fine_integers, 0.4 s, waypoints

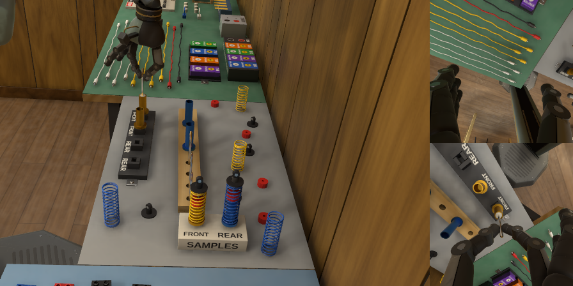R 401 -43 963, -8 6 -99, -66 75 10, 1, tips 0 -12 145, 23 91 138, 0 7 147, -23 91 138. L 445 276 1079, 0 0 -100, 0 -100 0, 126, tips 0 76 145, 23 -74 147, 0 -74 147, -23 -74 147. Base. Camera 153 -1054 1451, 35 76 -55, 93 -37 8
40116,-4339,96288,10887,-28865,-1371,114,0,-1157,14515,2303,9129,13757,0,727,14682,-2303,9099,13819,44538,27605,107901,31399,17,-50,12610,0,7574,14486,2303,-7405,14655,0,-7405,14655,-2303,-7405,14655,0,0,0

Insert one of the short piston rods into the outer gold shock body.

40063,-4305,94245,10889,-28864,-1371,0,0,-819,14403,2303,9119,13767,0,177,14472,-2303,9089,13828,44549,27608,107896,31404,17,-32,12610,0,7574,14486,2303,-7405,14655,0,-7405,14655,-2303,-7405,14655,2,7,1
